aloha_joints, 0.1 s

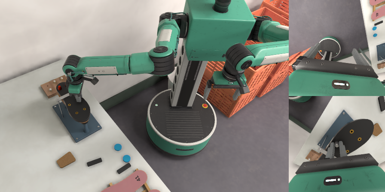R joints 105 9 100 93 76 77 -6, 420 -695 177, 1 0 -100, 100 -6 1, 16. L joints 117 2 -93 72 -64 96 -109, 570 -97 386, 0 0 -100, 0 -100 0, 110. Torso joints 607. Base. Camera 1189 -475 1125, -64 8 -77, 3 100 7
[2.040, 0.038, -1.621, 1.262, -1.115, 1.682, -1.904, 1.00, 1.829, 0.156, 1.744, 1.621, 1.334, 1.347, -0.097, 0.15, 0.607, 0.000, 0.000, 0.000]

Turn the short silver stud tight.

[2.040, 0.039, -1.621, 1.262, -1.115, 1.682, -1.904, 1.00, 1.792, 0.149, 1.715, 1.622, 1.368, 1.379, 0.376, 0.09, 0.607, 0.000, 0.000, 0.000]
